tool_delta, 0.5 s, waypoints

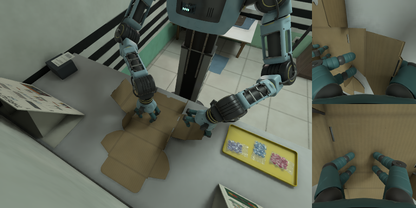R -45 635 372, 0 100 0, 89 0 -46, 40, tips 19 -28 131, 19 28 131, -19 28 131, -19 -28 131. L 157 605 299, -33 93 17, 82 38 -44, 31, tips 19 24 110, 19 -24 109, -19 -24 109, -19 24 109. Base. Camera 653, -1 82 57, 100 1 0

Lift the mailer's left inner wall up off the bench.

R500499511500500500501t499501500i500503501m500503501r500499500 L498420482514500499499t500500499i500500500m500500500r500498499 B500500500
